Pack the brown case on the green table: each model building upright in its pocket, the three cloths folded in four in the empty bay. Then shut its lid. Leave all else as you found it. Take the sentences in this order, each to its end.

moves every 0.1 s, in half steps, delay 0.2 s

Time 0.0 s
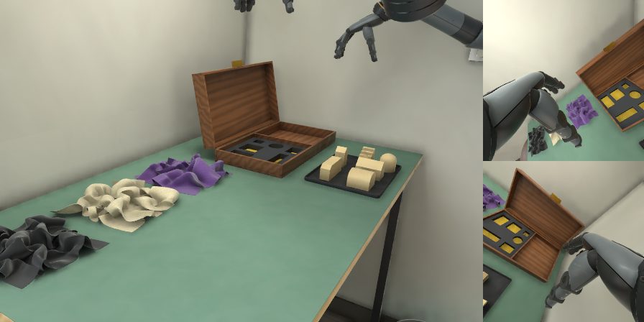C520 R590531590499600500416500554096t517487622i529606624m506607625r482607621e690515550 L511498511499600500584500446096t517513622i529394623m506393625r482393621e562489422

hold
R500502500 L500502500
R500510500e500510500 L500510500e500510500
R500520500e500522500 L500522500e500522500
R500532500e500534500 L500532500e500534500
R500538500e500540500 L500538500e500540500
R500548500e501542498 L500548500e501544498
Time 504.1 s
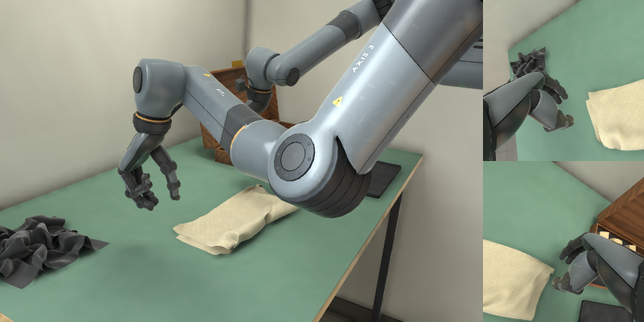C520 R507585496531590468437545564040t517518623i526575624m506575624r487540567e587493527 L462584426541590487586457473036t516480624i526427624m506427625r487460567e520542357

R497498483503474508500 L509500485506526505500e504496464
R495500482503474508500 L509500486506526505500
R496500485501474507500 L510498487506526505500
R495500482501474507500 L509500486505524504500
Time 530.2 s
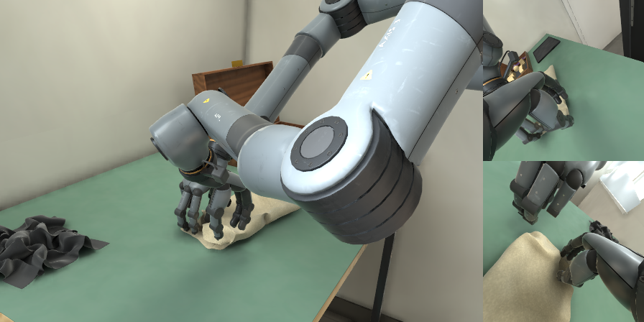C520 R482607444501600499436500424034t514535623i527582626m506587626r486543556e555500498 L494595419500600500436500423036t517480624i526427624m506427625r487460567e521532330

Ri499494500m500493501
Ri499492500m500492501
Ri499492500m500492501
Ri499492499m500492500
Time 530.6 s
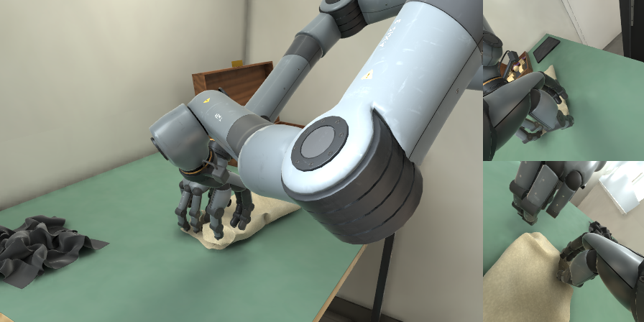C520 R482606444500600499436499423029t514535623i526575627m506585627r486543556e555500498 L494595419500600500436500423036t516480624i526427624m506427625r487460567e521532330

Ri499491499m500491500
Ri499491498m500491500
Ri499492499
Ri499493499m500491500
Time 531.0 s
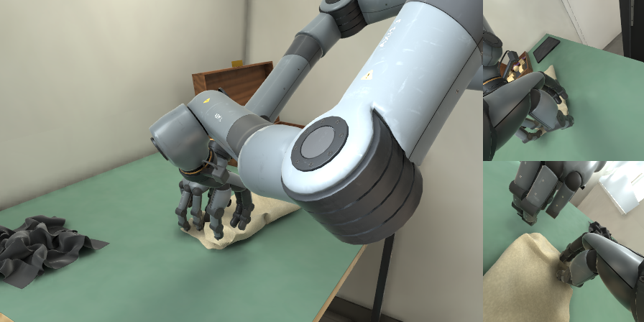C520 R482606444500600499436499423023t514535623i525565626m506584628r486543556e555500498 L494595419500600500436500423036t516480624i526427624m506427625r487460567e521532330

hold
Rm500490500
hold
hold
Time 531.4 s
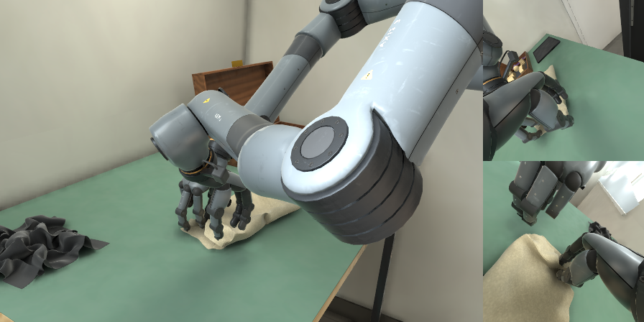C520 R482606444500600499436499423018t514535623i524556625m506584628r486543556e555500498 L494595419500600500436500423036t516480624i526427624m506427625r487460567e521532330

R509512509m500490499
R509510509500500496500
R507508508m500490499
R506506505m500491499
R500500500500500500500m500491499
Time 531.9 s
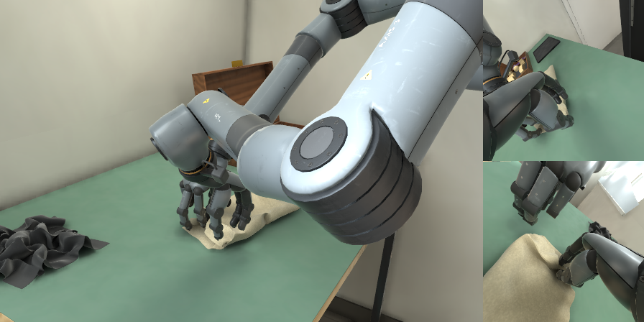C520 R482606444500600498436498423016t514535623i524555625m506580628r486543556e555500499 L494595419500600500436500423036t517480624i526427624m506427625r487460567e521532330

R498500499m500491499
Rm500492499
Rm500492499
Rm500492499
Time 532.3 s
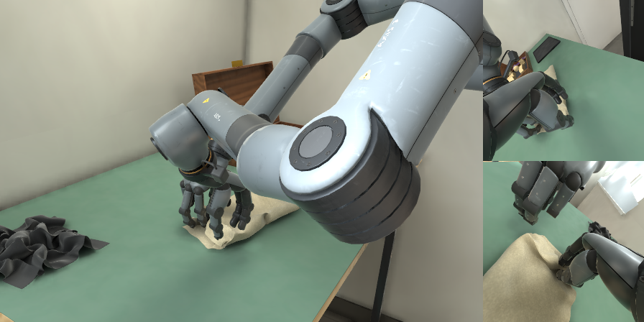C520 R482606445500600498436498423011t514535623i524555625m506570627r486543556e556501500 L493595420500600500436500423036t516480624i526427624m506427625r487460567e521532330

Rm500497498
Rm500489496
Rm500490496
Rm500491497
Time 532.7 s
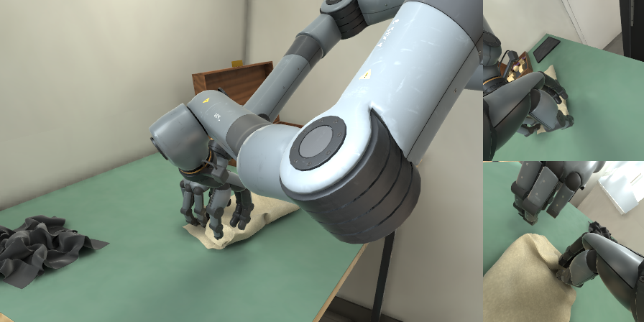C520 R482606445500600498436498423007t514535623i524555625m506562625r486543556e556500499 L494595420500600500436500423036t516480624i526427624m506427625r487460567e521532330

Rm500495498
hold
hold
hold
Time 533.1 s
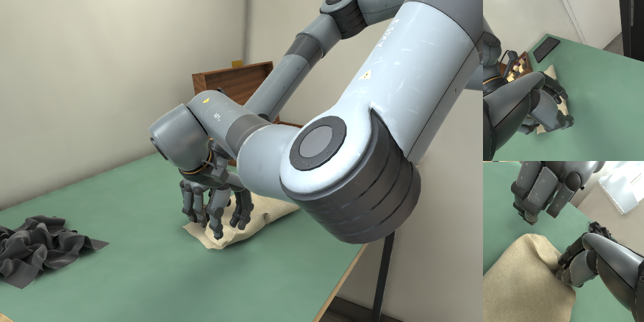C520 R482606445500600498436498423002t514535623i524555625m506552622r486543556e556500499 L493595419500600500436500423036t516480624i526427624m506427625r487460567e521532330

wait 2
Rt502505500i499494499m500501503r500497511
R500502500
Ri499494499m500499502
R500502500t501506500m500496500
R500504500m500495500
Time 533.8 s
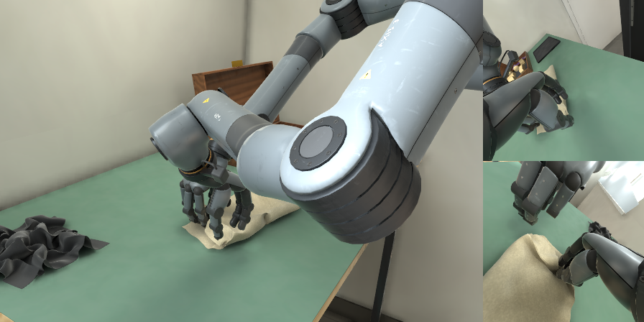C520 R482606445500600498436498423000t516536624i524552625m506553624r487540564e556501499 L493595419500600500436500423036t517480624i526427624m506427625r487460567e521532330

Rt501507498m500498499
R502504501t503519493i499490496m500492496r500501498
Rt504529487i499484493m500487492r500500497
Rt505533485i499482492m500485491
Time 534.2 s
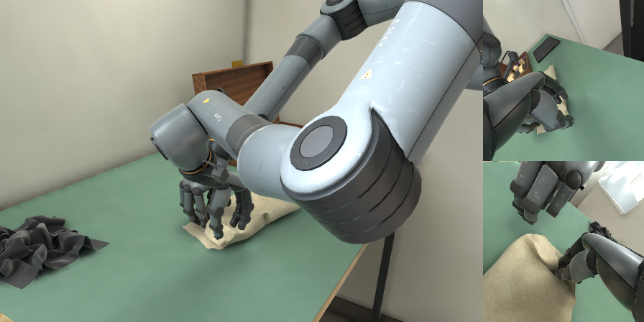C520 R482606444500600498436498423000t516536625i524551625m506551625r487540567e556501499 L494595419500600500436500423036t517480624i526427624m506427625r487460567e521532330

Rm500485492r500500497
Rr500500497
Rm500486492r500500497
Rr500500497
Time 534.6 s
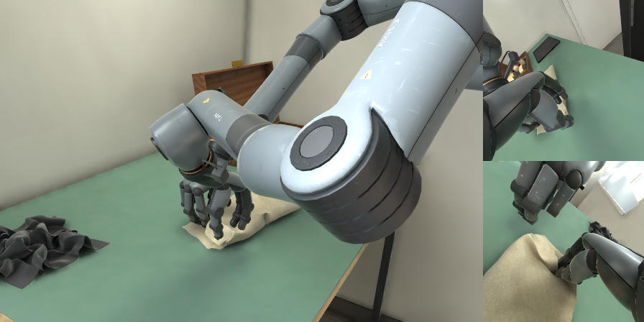C520 R482607445500600498436498423000t516537624i524550625m506550625r487540563e556501499 L494595419500600500436500423036t516480624i526427624m506427625r487460567e521532330

Rr500500497
hold
R500498500r500501498
R500492500r500501498
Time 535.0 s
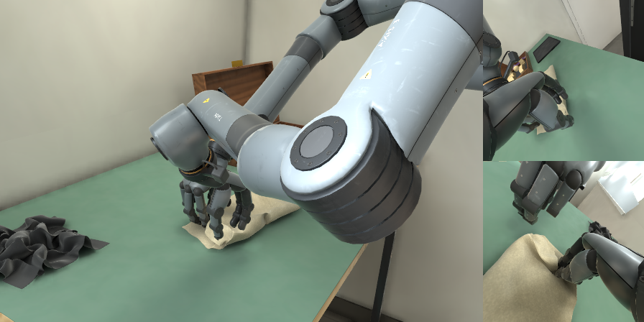C520 R482607445500600498436498423000t516537624i524550625m506550625r487540559e556501499 L494595420500600500436500423036t516480624i526427624m506427625r487460567e521532330

R499486497
R500480496r500501499
R500476496
R497476496r500502499
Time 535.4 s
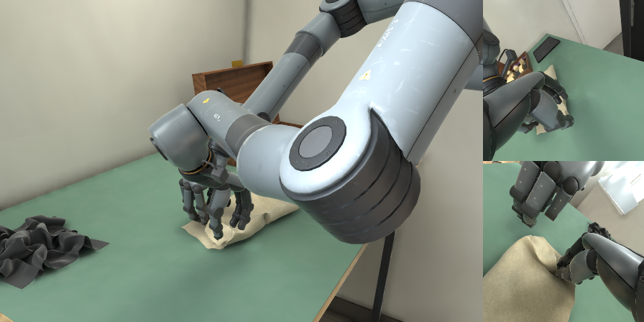C520 R482604444500600498436498423000t516537624i524550625m506550625r487541557e555500500 L493595420500600500436500423036t516480624i526427624m506427625r487460567e521532330

R496476498
R499480497
R499486497
hold
